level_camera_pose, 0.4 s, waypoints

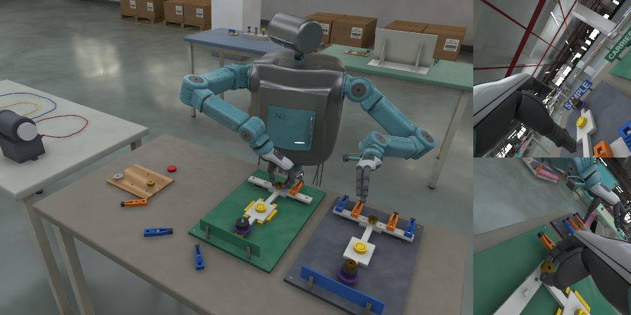R 163 696 1003, -1 100 0, 94 1 -33, 20, tips 15 28 124, 23 63 125, 7 63 125. L 383 617 832, -13 71 -69, 39 68 62, 96, tips 15 12 123, 21 -106 124, 4 -106 125. Base. Camera 748, 1 51 86, 100 -2 0
R541674501499600500594501467020t500500500i500500500m500500500 L596654458487571431539568562096t500500500i500500500m500500500 B500500500

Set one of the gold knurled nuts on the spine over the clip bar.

R541674501500600500566500425006t500515496i499495499m499491497
